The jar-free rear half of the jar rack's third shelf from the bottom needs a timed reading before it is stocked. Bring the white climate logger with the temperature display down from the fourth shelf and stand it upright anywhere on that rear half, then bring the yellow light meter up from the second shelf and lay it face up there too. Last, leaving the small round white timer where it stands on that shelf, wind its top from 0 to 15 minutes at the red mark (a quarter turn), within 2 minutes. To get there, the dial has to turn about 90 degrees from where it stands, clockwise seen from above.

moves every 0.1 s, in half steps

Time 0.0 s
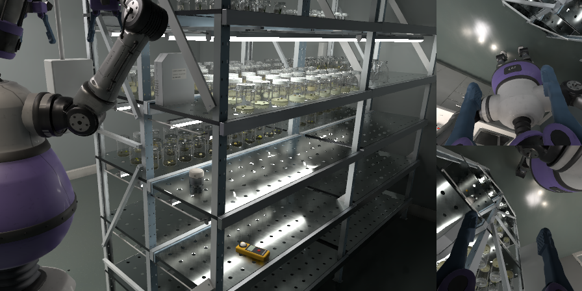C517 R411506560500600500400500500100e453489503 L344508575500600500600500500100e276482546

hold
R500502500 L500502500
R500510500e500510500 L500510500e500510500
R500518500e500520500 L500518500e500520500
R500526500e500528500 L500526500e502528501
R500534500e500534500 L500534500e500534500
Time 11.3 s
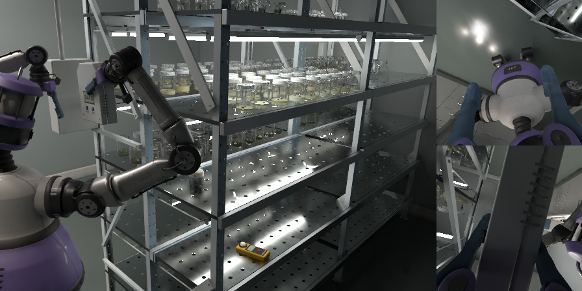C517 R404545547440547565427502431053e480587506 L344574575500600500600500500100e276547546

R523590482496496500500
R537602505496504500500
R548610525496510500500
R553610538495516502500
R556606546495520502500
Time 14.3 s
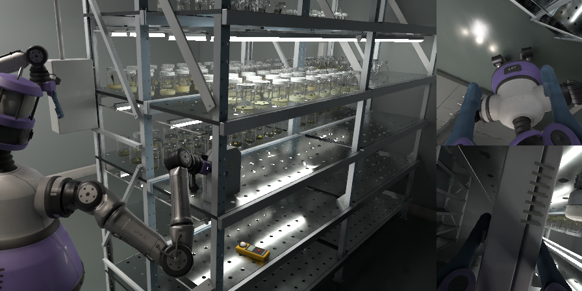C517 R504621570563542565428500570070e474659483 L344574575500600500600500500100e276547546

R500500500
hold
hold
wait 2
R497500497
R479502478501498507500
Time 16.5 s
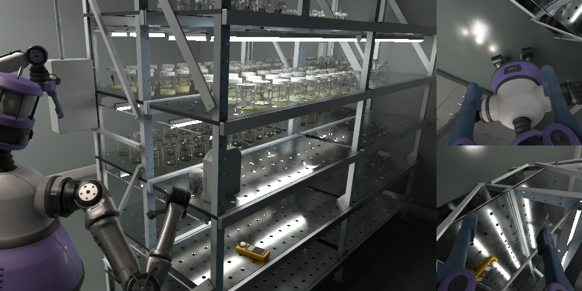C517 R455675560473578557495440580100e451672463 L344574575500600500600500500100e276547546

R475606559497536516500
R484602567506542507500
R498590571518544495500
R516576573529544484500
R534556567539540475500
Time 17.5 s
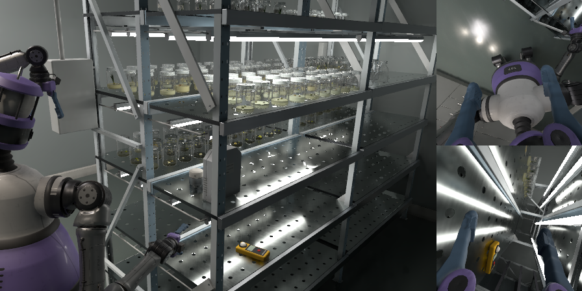C517 R469706591531526591520404520100e412694471 L344574575500600500600500500100e276547546

R559502499552530496500
R554502486551528507500
R546500479552522516500
R542498474551518524500e563480495
R542498473548518530500
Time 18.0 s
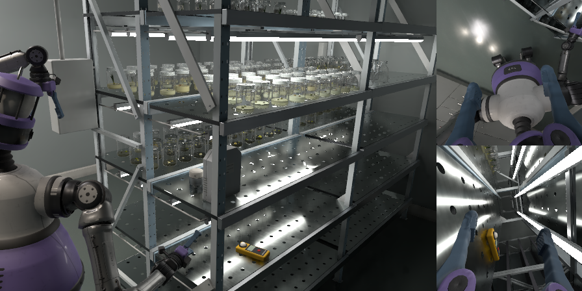C517 R482707586551489585533411469100e428688467 L344574575500600500600500500100e275547546

R543500475546518535500
R550504480542520540500
R555506483536522542500
R560508487532524542500
R562512492529526543500
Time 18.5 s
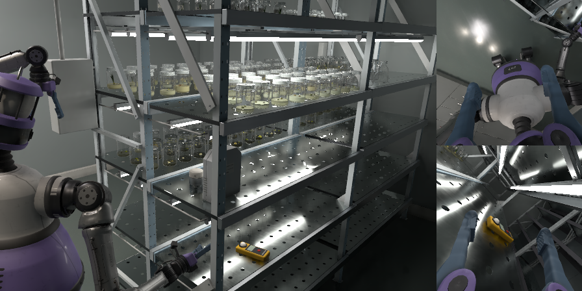C517 R497708582573484567550446433100e425693474 L344574575500600500600500500100e276547546

R564514497527530544500
R565516500525534543500
R566516503523536543500
R566516505521536542500e466528608
R564518508522536540500
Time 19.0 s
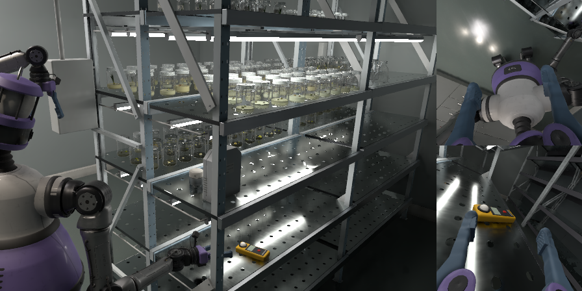C517 R515713582592506538539484409100e412703498 L344574575500600500600500500100e276547546

R561518509521538537500
R551514509517534531500
R538510508514526523500
R523506503508516512500
hold
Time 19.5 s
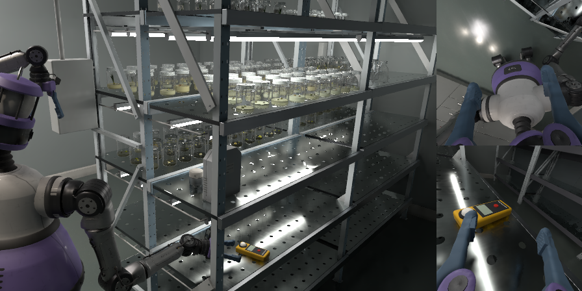C517 R526716584596522517517503402100e416704518 L344574575500600500600500500100e276547546

hold
hold
R509492519499500508500
R523486538497502516500
R535484555498506521500
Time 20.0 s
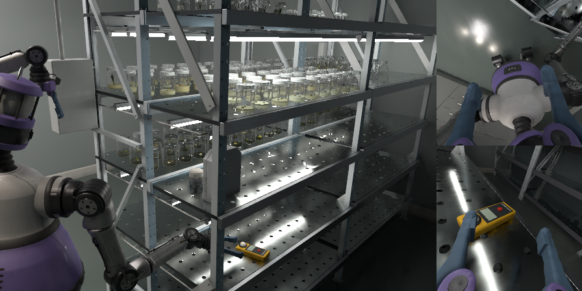C517 R529714589594530516516503401100e419702522 L344574575500600500600500500100e276547546

R542490564498510525500
R547500562497518527500
R547514553496526524500
R542534538497532518500
R535546520498534510500
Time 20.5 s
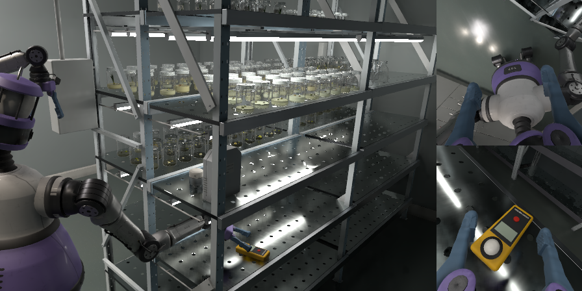C517 R542718603587549494492501400100e435689549 L344574575500600500600500500100e276547546

R524544506498528504500
R516538498499518502500
R511530496499510502500
R506522496499506502500
R503516497500504500500
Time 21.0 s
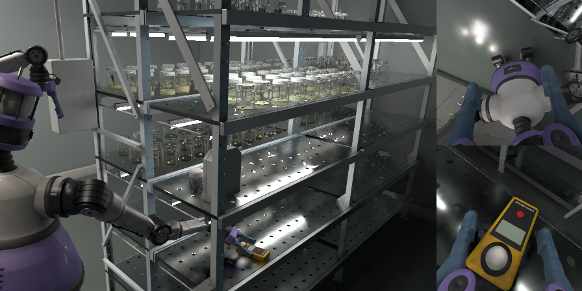C517 R545727603585549481478500402100e445677558 L344574575500600500600500500100e276547546

R503512497
R503508499
hold
hold
R500500500500500500460
R500500500500500500460
R500500500500500500460
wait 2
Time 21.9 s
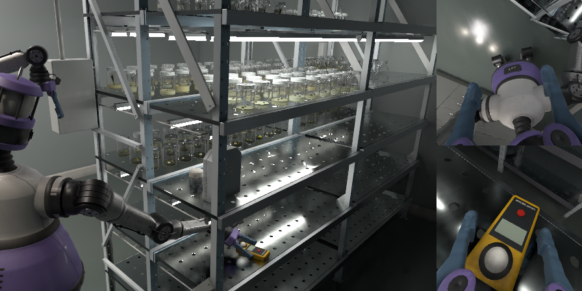C517 R546728603585549481478500403100e447675558 L344574575500600500600500500100e276547546

hold
hold
hold
R500500500500500500460
R500500500500500500490
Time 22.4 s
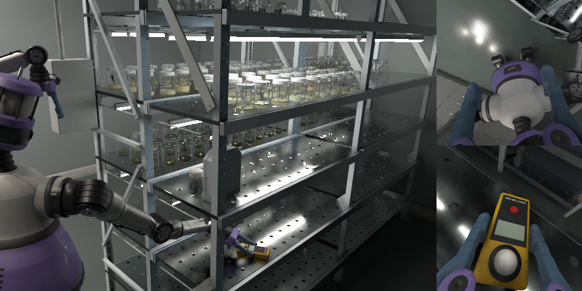C517 R546728603585549481477500403063e447675558 L344574575500600500600500500100e276547546

R499498502500500500490
R499482502500498500490
R500468500500498500490
R501476498
hold
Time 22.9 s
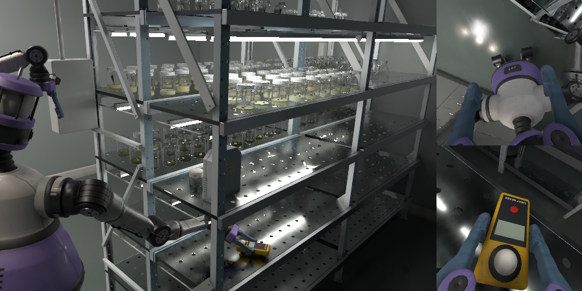C517 R546724603585550481478500402063e444678557 L344574575500600500600500500100e276547546

R500498500
hold
hold
hold
R476494516499490497500
R450486530499476497500
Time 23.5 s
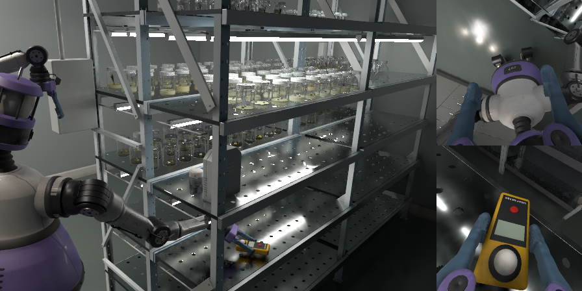C517 R544723604586549484481500402063e442680556 L345574575500600500600500500100e276547546

R426484531498464495500e415572459
R413482525498456495500
R401484512498452495500
R397480497498448495500
R391484479498446495500
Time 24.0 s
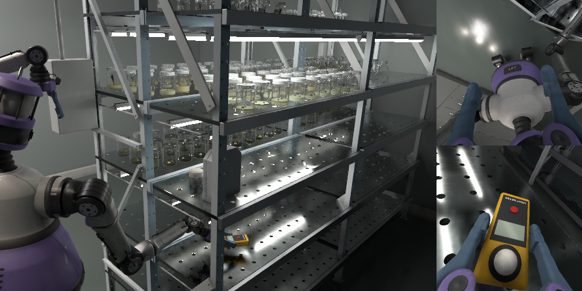C517 R522719609587547515518499402063e419699537 L345574575500600500600500500100e276547546

R392486462497450497500
R396490453499454497500
R399492447498458499500
R397492446498464499500e498490353
R393492449498468499500
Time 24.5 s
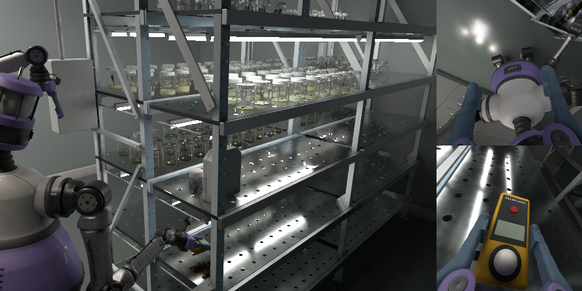C517 R490716596572545552561495421063e411703498 L344574575500600500600500500100e276547546

R391494455500470500500
R391496459500474500500
R389496460500474500500
R387494464502474501500e478456410
R386496466503472503500e487450414
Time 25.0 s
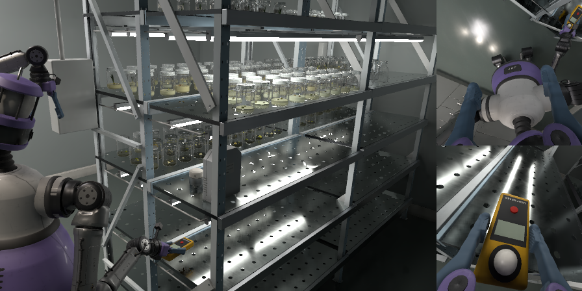C517 R459714584557545569579495439063e404694469 L344574575500600500600500500100e276547546

R385498468502472505500e484446421
R385498470502470505500e485444428
R386500470502468505500e489442434
R403502473502472505500e499450447
R424500478500476504500e506462461
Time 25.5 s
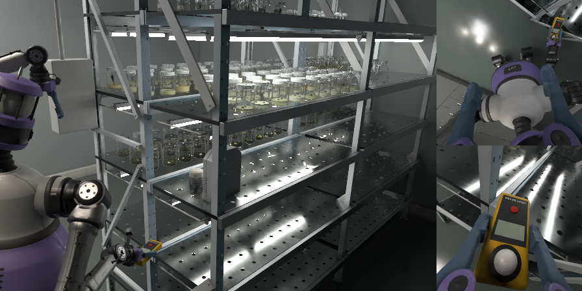C517 R429713575535545582592499462063e399679451 L344574575500600500600500500100e276547546

R455502489e509480480
R484502497e509492493
R498504499500498500500e505498498
Re503500499
hold
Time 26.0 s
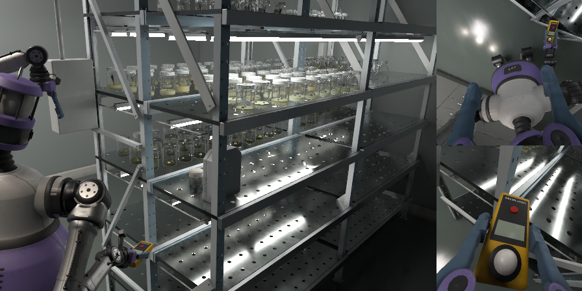C517 R424713574529546584595500468063e400676448 L344574575500600500600500500100e276547546

R500498500
R500494500 L500496500
R500488500e500488500 L500490500e500488500
R500482500e497478501 L500480500e498478499
R500474500e497470501 L500472500e498470499
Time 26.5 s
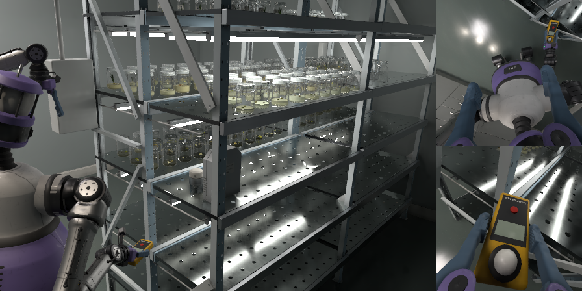C517 R424710574529546584595500468063e400674448 L345571575500600500600500500100e276545546

R500464500e500464500 L500466500e500464500
R500456500e501458498 L500458500e500460500
R500452500e503456499 L500452500e503458499
R500448500e503456497 L500448500e504458500
R500454500e501458498 L500454500e502458501
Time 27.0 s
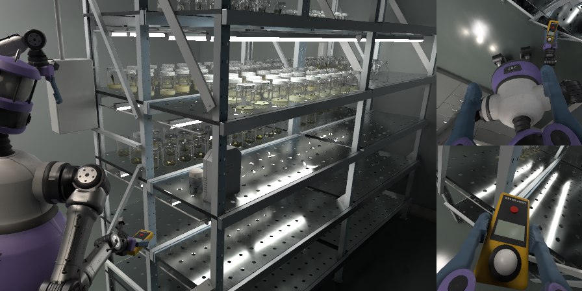C517 R424698574529546584595500468063e401663448 L345559575500600500600500500100e276534546

R500456500e500458500 L498458499e500458500
R500456500e500458500 L498458499e500460500
R500460500e498460499 L500462500e500460500
R498460499e498460499 L500462500e500460500
R500460500e500460500 L500462500e500460500
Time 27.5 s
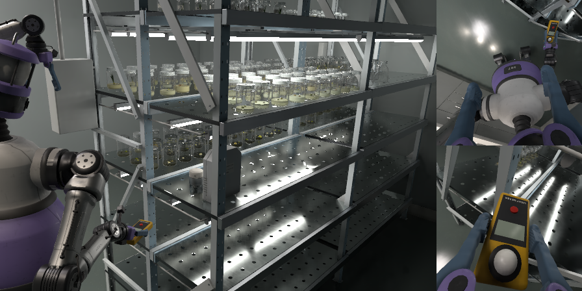C517 R424688574529546584595500468063e401651448 L344549575500600500600500500100e276523546

R500458500e500460500 L500458500e500460500
R500460500e500460500 L500460500e500460500
R500462500e500460500 L500462500e500460500
R500460500e500460500 L500460500e500460500
R500458500e500460500 L500460500e500460500
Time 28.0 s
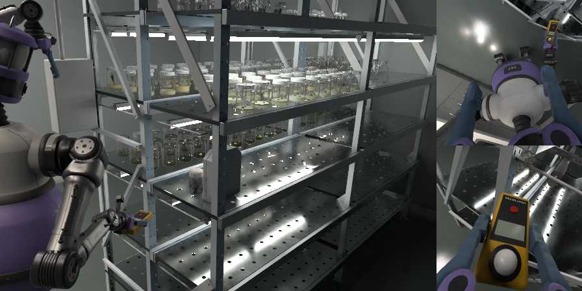C517 R424676574529546584595500468063e401640448 L344536575500600500600500500100e276512546

R500460500e500460500 L500462500e498460499
R500460500e500460500 L500460500e500460500
R500460500e498460499 L500460500e499460502
R500460500e498458499 L500460500e499460502
R500458500e500458500 L500460500e498458499
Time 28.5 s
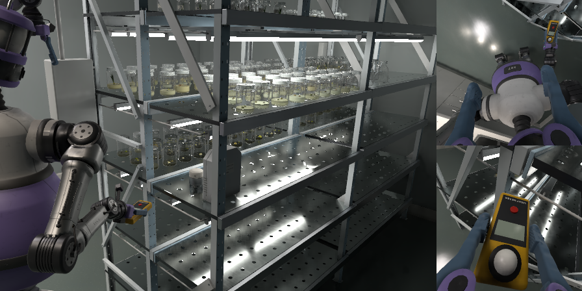C517 R424665574529546584595500468063e401629448 L345525575500600500600500500100e276500546

R500456500e501458498 L498456499e501458498
R500458500e500458500 L498458499e500460500
R498458499e500458500 L500460500e500460500
R500458500e498458499 L500460500e500460500
R500462500e498460499 L501462498e500460500
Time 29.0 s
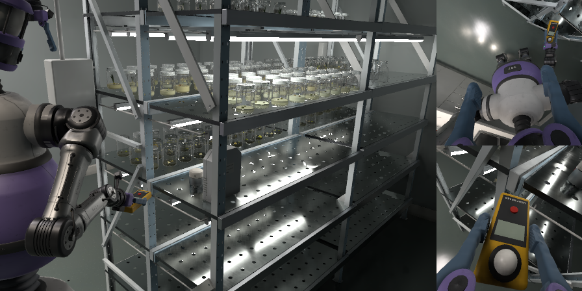C517 R424653574529546584595500468063e401618448 L344514575500600500600500500100e276489546

R500460500e500460500 L500460500e500460500
R500460500e500458500 L500460500e500460500
R500462500e498458499 L500464500e497460501
R500468500e496460500 L500470500e496460500
R500478500e496468500 L500478500e496468500
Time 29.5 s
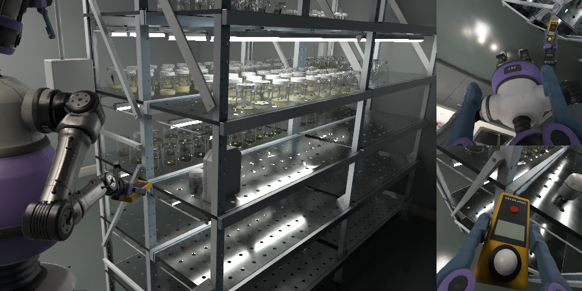C517 R424643574528546584595500468063e400607448 L345503575500600500600500500100e276478546

R500486500e497482501 L500486500e498482499
hold
hold
hold
hold
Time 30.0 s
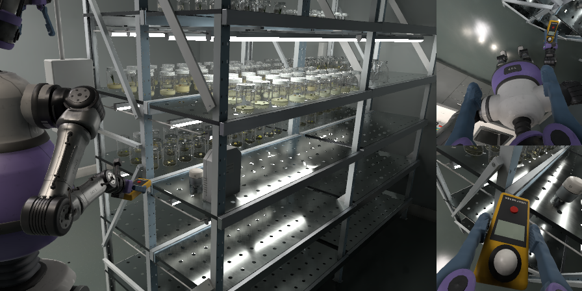C517 R424641574529546584595500468063e400605449 L345502575500600500600500500100e276475546

R527488503505504498500
R558476508509508495500
R584468508511512494500
R600464506511520494500e514518517
R611464507511526494500e501528527
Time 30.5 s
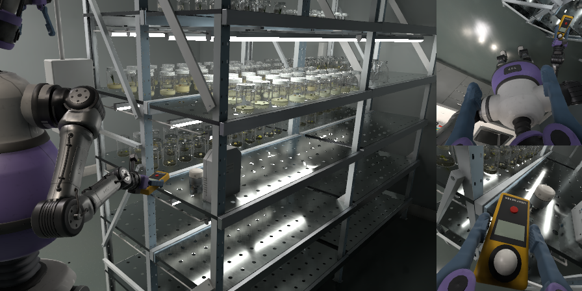C517 R444634576540537584590500457063e405607451 L345502575500600500600500500100e276475546

R613462510511530494500e501536538
R610460522513530495500e511548555
R606460537514528497500e523558573
R604462552513524499500e541558586
R601466559511520500500e559550591
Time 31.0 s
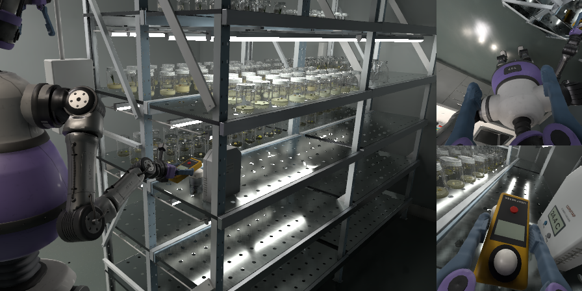C517 R471625584559527576578503438063e412620467 L345502575500600500600500500100e276475546

R599472563506516502500e569538593
R598476565503514503500e573526593
R598478566503514503500e572516595
R598482566503514503500e569508597
R597488568500514504500e559502604
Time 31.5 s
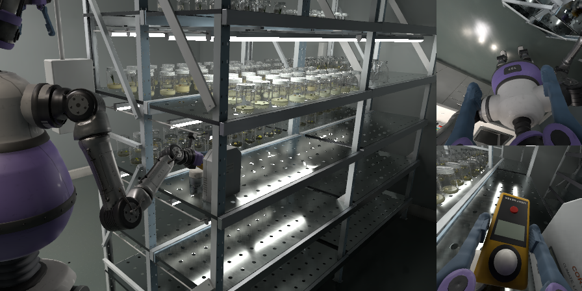C517 R501618603570526567568509427063e431626492 L345502575500600500600500500100e276475546

R595492572498518506500
R590500574495522507500
R579510574492526508500
R557522564492530509500
R533534554489534510500
